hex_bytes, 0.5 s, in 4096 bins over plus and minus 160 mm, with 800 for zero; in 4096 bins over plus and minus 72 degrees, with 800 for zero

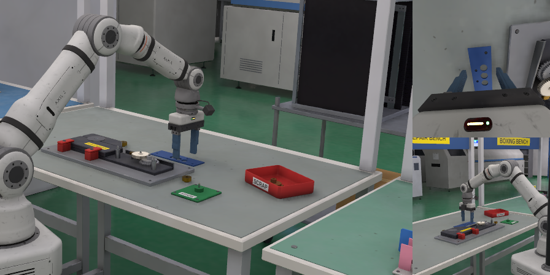R -36 564 1963, -1 100 0, -62 0 -78, 69. Camera 592, 1 25 97, 100 -5 0

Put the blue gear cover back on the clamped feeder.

8027F88B38008008005FF
